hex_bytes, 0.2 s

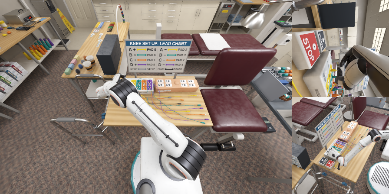R -183 747 707, 73 57 38, -22 -33 92, 2, tips 25 49 154, 26 84 157, 9 61 105, -14 57 94, -31 56 84. Base. Head 0 54. Camera 864, 0 81 58, 100 0 0

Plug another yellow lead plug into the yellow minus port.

82E7A47898608AE981FB8800800800800800800800800800800800800800800800800800800800800
